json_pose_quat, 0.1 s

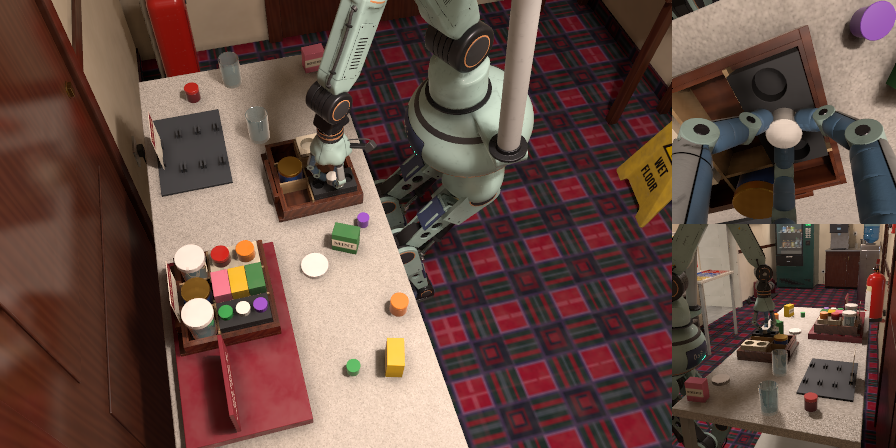R 308 157 79, -2 1 -100, 73 68 0, 22, tips 0 -19 146, 17 9 146, -16 10 146. Base. Camera 502 1058 1260, -12 -54 -83, -97 23 0
{"arm": {"position": [0.308, 0.157, 0.079], "rotation": [0.009, -0.398, -0.917, -0.001], "gripper": 0.022, "thumb": [0.000, -0.019, 0.146], "index": [0.017, 0.009, 0.146], "middle": [-0.016, 0.010, 0.146]}, "base": [0.000, 0.000, 0.000]}

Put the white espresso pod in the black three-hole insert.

{"arm": {"position": [0.307, 0.157, 0.074], "rotation": [0.005, -0.398, -0.917, -0.003], "gripper": 0.007, "thumb": [0.000, -0.011, 0.143], "index": [0.006, 0.004, 0.141], "middle": [-0.006, 0.004, 0.141]}}
